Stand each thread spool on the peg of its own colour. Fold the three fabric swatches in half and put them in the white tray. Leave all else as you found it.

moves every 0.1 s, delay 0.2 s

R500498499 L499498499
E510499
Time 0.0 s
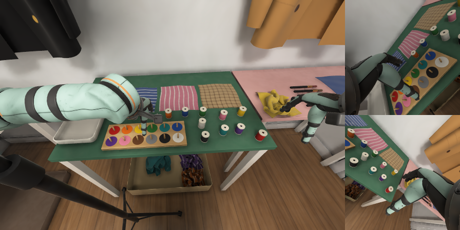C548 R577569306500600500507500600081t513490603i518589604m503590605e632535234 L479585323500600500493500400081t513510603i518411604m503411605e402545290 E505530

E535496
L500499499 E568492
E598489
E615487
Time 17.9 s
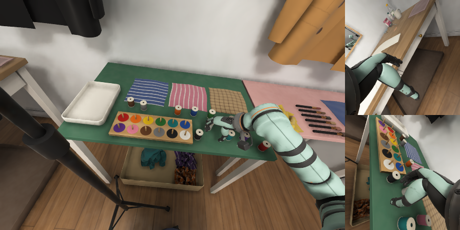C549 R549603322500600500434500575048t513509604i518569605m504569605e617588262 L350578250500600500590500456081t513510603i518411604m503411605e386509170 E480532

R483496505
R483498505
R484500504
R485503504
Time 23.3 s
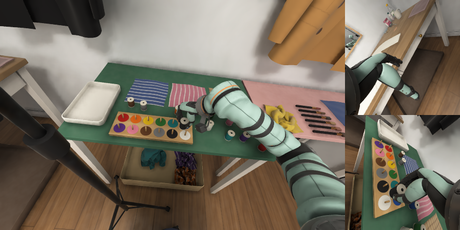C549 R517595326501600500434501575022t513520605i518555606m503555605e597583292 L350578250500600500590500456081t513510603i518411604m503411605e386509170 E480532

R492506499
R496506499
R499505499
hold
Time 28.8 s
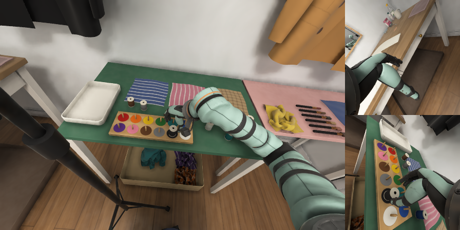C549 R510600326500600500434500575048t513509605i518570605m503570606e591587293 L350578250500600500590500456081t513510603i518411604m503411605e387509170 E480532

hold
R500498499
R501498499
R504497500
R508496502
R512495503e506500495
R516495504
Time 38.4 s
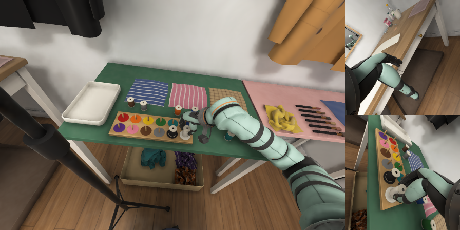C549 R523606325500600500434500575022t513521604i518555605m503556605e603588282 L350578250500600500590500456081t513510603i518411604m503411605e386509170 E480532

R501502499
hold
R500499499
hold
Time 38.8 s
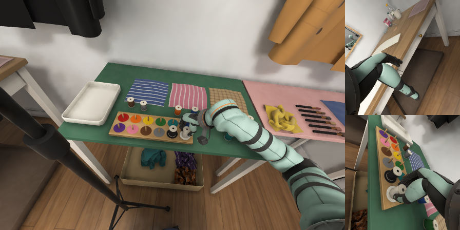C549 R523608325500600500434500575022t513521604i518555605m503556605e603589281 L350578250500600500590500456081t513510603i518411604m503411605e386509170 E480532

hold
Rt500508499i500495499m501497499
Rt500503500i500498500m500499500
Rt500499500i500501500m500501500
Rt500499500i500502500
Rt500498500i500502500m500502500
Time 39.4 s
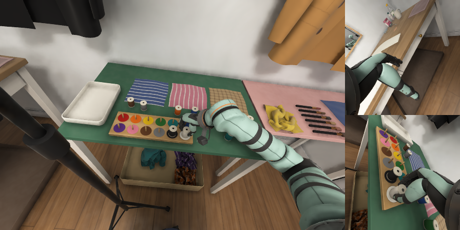C549 R523608325500600500434500575023t512520605i518555606m503556605e603590281 L350578250500600500590500456081t513510603i518411604m503411605e386509170 E480532

Rt500498500i500503500m500503500
Rt500495500i500507500m500507500
Rt500490500i500512500m500511500
Rt500492500m500510500
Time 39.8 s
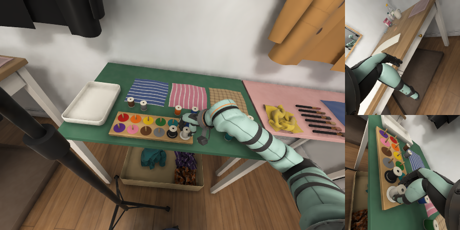C549 R523608325500600500434500575028t512518605i518558605m503559605e603590281 L350578250500600500590500456081t513510603i518411604m503411605e386509170 E480532

hold
hold
hold
Rm501500500
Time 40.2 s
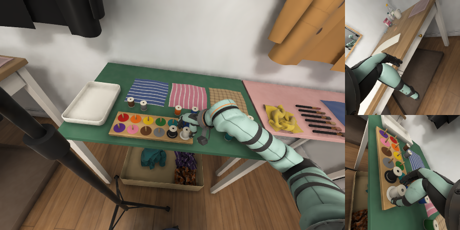C549 R523608325500600500434500575047t512509605i518569605m503570606e603590281 L350578250500600500590500456081t513510603i518411604m503411605e386509170 E480532

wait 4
R501497499
R501494499
R501491500
R501489500
R501488499
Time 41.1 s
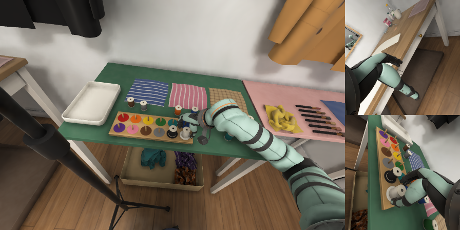C549 R523606325500600500434500575048t512509605i518569605m504570606e603588282 L350578250500600500590500456081t513510603i518411604m503411605e386509170 E480532

R500487499
R500487499e498496506
R501490499
R501494499
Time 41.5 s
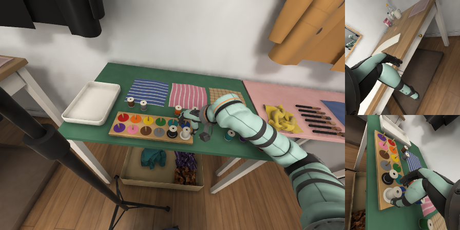C549 R523601325500600500434500575048t512509605i518569605m504570606e603585285 L350578250500600500590500456081t513510603i518411604m503411605e386509170 E480532

R501497500
hold
hold
R502498499
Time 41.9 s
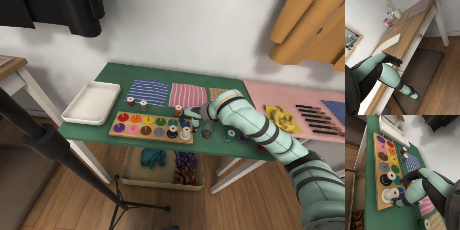C549 R523599325500600500434500575048t512509605i518569605m504570606e603584285 L350578250500600500590500456081t513510603i518411604m503411605e386509170 E480532

R505497499
R509496499
R513495500
R518495500
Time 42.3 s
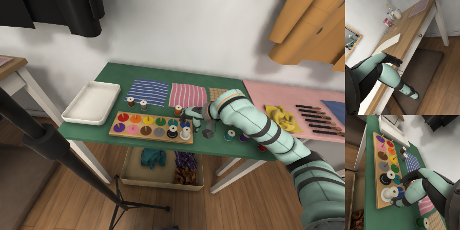C549 R525599325500600500434500575048t512509605i518569605m504570606e605583284 L350578250500600500590500456081t513510603i518411604m503411605e386509170 E480532

R522495500
R527495500e516498483
R532496501
R536498501
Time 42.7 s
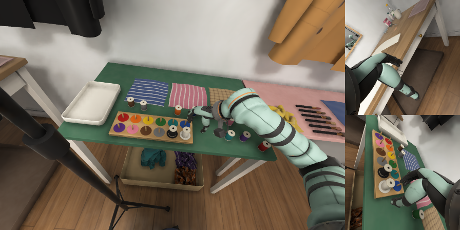C549 R534597325500600500434500575048t512509605i518569605m504570606e612581278 L350578250500600500590500456081t513510603i518411604m503411605e386509170 E480532

R539499501
R540499501e513503473
R540499501e510505474
R537501501e507505477
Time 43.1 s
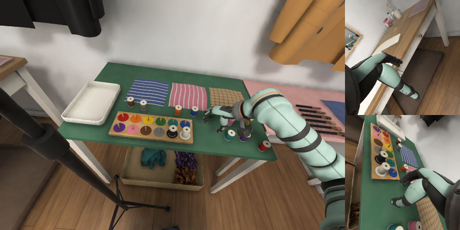C549 R551597326500600500434500575048t512509605i518569605m504570606e619581266 L350578250500600500590500456081t513510603i518411604m503411605e386509170 E480532

R532504501
R527507500
R521509500
R516509500
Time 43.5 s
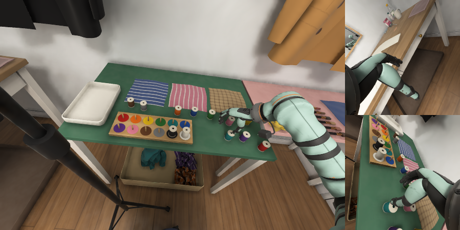C549 R565599327500600500434500575048t512509605i518569605m504570606e622584256 L350578250500600500590500456081t513510603i518411604m503411605e386509170 E480532

R511508500
R507505500
R504503499
R502501499
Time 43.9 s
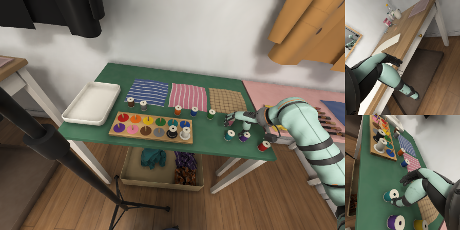C549 R571603327500600500434500575048t512509605i518569605m504570606e621586253 L350578250500600500590500456081t513510603i518411604m503411605e386509170 E480532

hold
hold
R500502499
R500506500
R500508500
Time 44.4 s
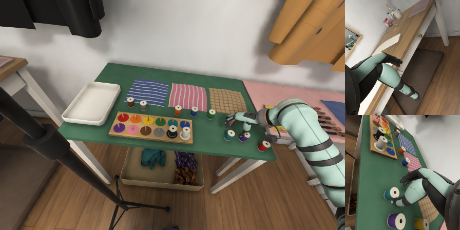C549 R571604327500600500434500575048t512509605i518569605m504570606e621586252 L350578250500600500590500456081t513510603i518411604m503411605e386509170 E480532

R500509499e494510499
R500509499
R500508499
R501507499
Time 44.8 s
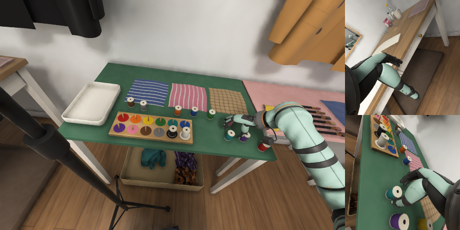C549 R571608327500600500434500575048t512509605i518569605m504570606e619590251 L350578250500600500590500456081t513510603i518411604m503411605e386509170 E480532

R501505499
R500502500
R500500500
hold
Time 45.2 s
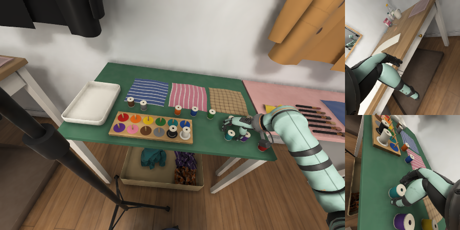C549 R571611327500600500434500575048t512509605i518569605m504570606e618592250 L350578250500600500590500456081t513510603i518411604m503411605e386509170 E480532

hold
Rt500505500i500495500m500495500
hold
Ri500495500m500495500
Rt500504500i500494500m500494500
Rt500504500i500495500m500494500
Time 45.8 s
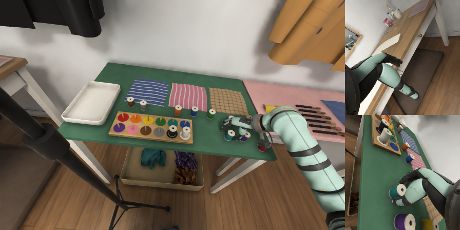C549 R571611328500600500434500575040t512513605i518565606m504566606e618592250 L350578250500600500590500456081t513510603i518411604m503411605e386509170 E480532

Rt500504500i500494500m500494500
Rt500504500i500494500m500494500
Rt500505500i500494500m500494500
Rt500505500i500494500m500494500
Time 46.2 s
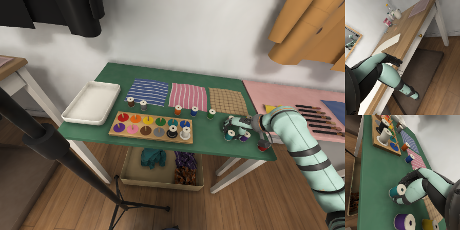C549 R571611328500600500434500575030t512517605i518559606m504559606e618592250 L350578250500600500590500456081t513510603i518411604m503411605e386509170 E480532

Rt500500499i500499500m500496500
Rt500505499i500497499m500499499
Rt501510498i499495498m500498498
Rt501514497i499493498
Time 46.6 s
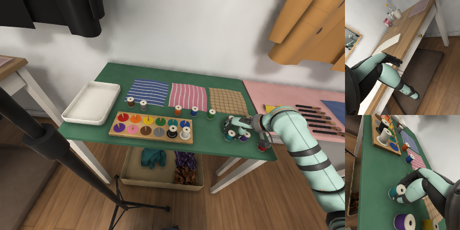C549 R571611328500600500434500575025t512517605i518555606m504555606e618592250 L350578250500600500590500456081t513510603i518411604m503411605e386509170 E480532

Rt501512497m500497498
Rt501512498i500492498m500496499
hold
Rt501511498
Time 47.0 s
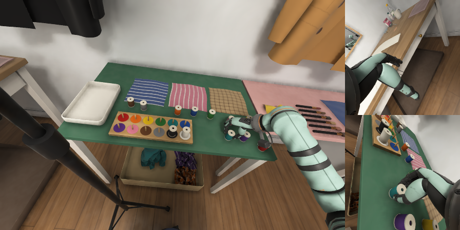C549 R571611328500600500434500575023t513520604i518555606m504556605e618592250 L350578250500600500590500456081t513510603i518411604m503411605e386509170 E480532

hold
hold
R500497499
R500494499
R501491499
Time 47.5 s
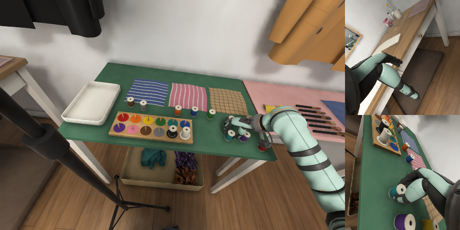C549 R571611328500600500434500575023t512520605i518555606m504555605e618592250 L350578250500600500590500456081t513510603i518411604m503411605e386509170 E480532

R501487499
R500483499
R500479499
R500475499e506487509
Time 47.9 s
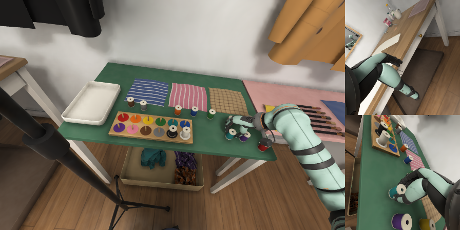C549 R571607327500600500434500575023t512520605i518555606m504555605e620588251 L350578250500600500590500456081t513510603i518411604m503411605e386509170 E480532

R498473500
R488476502
R477481504
R468490506
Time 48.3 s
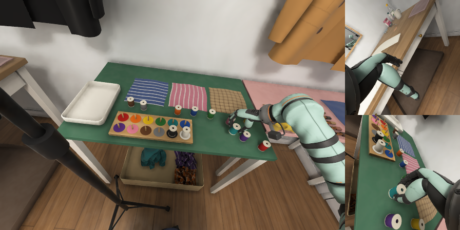C549 R570597328500600500434500575023t512520605i518555606m504555605e623581257 L350578250500600500590500456081t513510603i518411604m503411605e386509170 E480532

R463496507e489495530
R462498507e486499530
R461499507e484498531
R460499507e481499532
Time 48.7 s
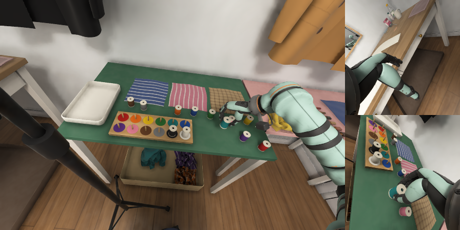C549 R558593330501600500434501575023t512520605i518555606m504555605e621577266 L350578250500600500590500456081t513510603i518411604m503411605e386509170 E480532

R460499507e477502532
R460499507e474505530
R461499508e472506529
R462499507e470507527
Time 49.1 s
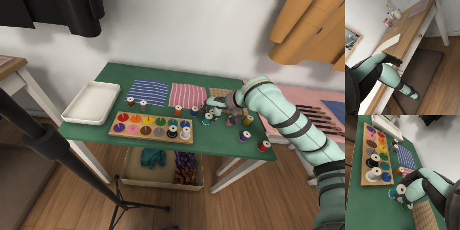C549 R540594334501600500434501575023t512520605i518555606m504555605e613576280 L350578250500600500590500456081t513510603i518411604m503411605e386509170 E480532

R464499506
R468498506
R472499505
R476500503
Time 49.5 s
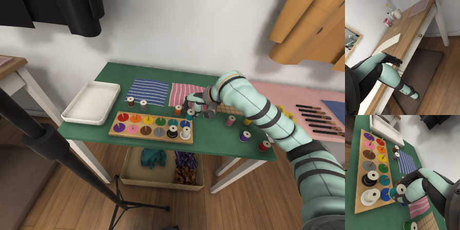C549 R523594337501600500434501575023t512520605i518555606m504555605e601578291 L350578250500600500590500456081t513510603i518411604m503411605e386509170 E480532

R481502503
R488505502
R494508500
R498506500
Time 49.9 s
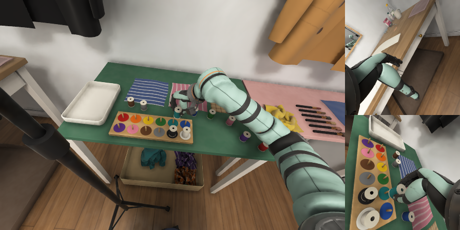C549 R513595339501600500434501575023t512520605i518555606m504555605e592579297 L350578250500600500590500456081t513510603i518411604m503411605e387509169 E480532

R500503500
R501501499
R501500499
hold
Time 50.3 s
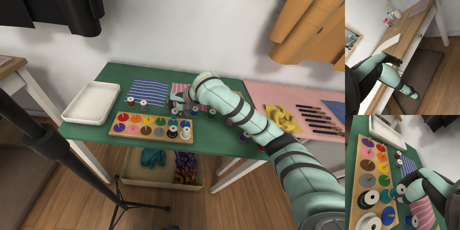C549 R511598340500600500434500575023t512520605i518555606m504555605e590581297 L350578250500600500590500456081t513510603i518411604m503411605e387509169 E480532

hold
hold
R501501499
R501503499
R501504500
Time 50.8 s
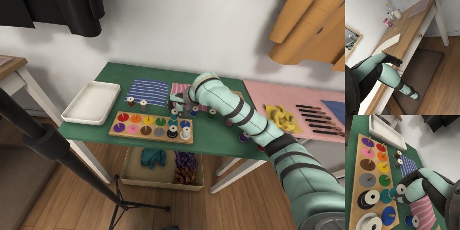C549 R511599340500600500434500575023t512520605i518555606m504555605e590582297 L350578250500600500590500456081t513510603i518411604m503411605e387509169 E480532

R501504500
R501504499
R500504499e497507497
R500504499
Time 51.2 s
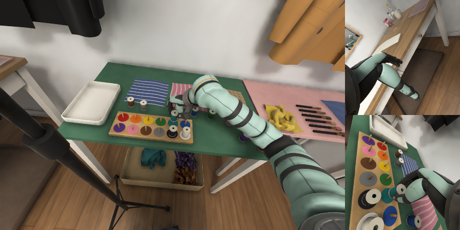C549 R511601340500600500434500575023t512520605i518555606m504555605e590583296 L350578250500600500590500456081t513510603i518411604m503411605e387509169 E480532

R501504499
R501504499
R501504500
R501504500
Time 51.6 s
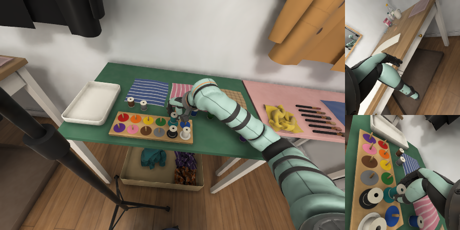C549 R511603340500600500434500575023t512520605i518555606m504555605e590585295 L350578250500600500590500456081t513510603i518411604m503411605e386509170 E480532

R501504499
R501503499
R501503499
R500503499
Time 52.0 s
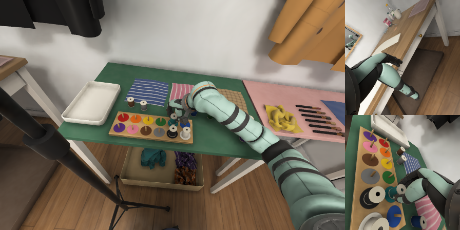C549 R511606340500600500434500575023t512520605i518555606m504555605e590587294 L350578250500600500590500456081t513510603i518411604m503411605e386509170 E480532

R500502499
hold
R501499499
hold
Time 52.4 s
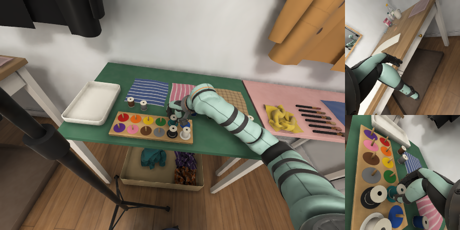C549 R511608340500600500434500575023t512520605i518555606m504555605e590587293 L350578250500600500590500456081t513510603i518411604m503411605e386509170 E480532

hold
Rt501509498i499494498m500498499
Rt500503500i500498500m500499500
Rt500499500i500501500m500501500
Rt500499500i500501500m500501500
Rt500498500i500502500m500502500
Rt500498500i500503500m500503500
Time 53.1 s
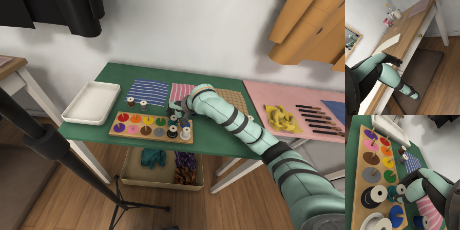C549 R511608340500600500434500575025t512518605i518556606m504556606e590587293 L350578250500600500590500456081t513510603i518411604m503411605e386509170 E480532

Rt500495500i500507500m500507500
Rt500491500i500512500m500512500
hold
Rt501495500
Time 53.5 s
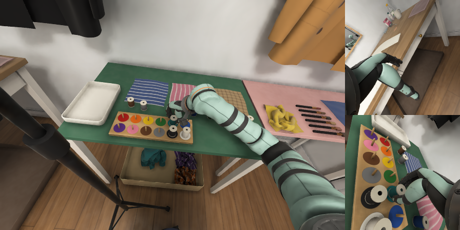C549 R511608340500600500434500575033t512515605i518561606m503561606e590587293 L350578250500600500590500456081t513510603i518411604m503411605e386509170 E480532

hold
hold
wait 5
R501497500
R501494500
